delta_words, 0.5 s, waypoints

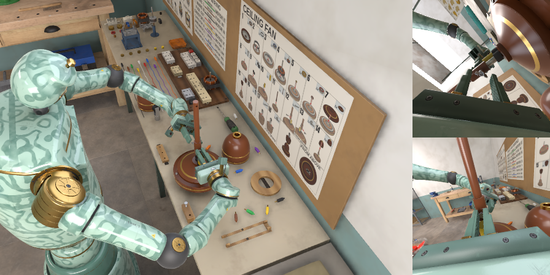R -26 938 891, -42 -2 91, 91 1 42, 10. L -51 942 955, 36 -1 -93, 76 59 29, 41. Base. Camera 1103, 0 70 72, 100 1 0

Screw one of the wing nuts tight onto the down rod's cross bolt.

R right 0 tipaway 0 close 10 L right 1 down 1 tipnear 22 tipleft 57 B500500500
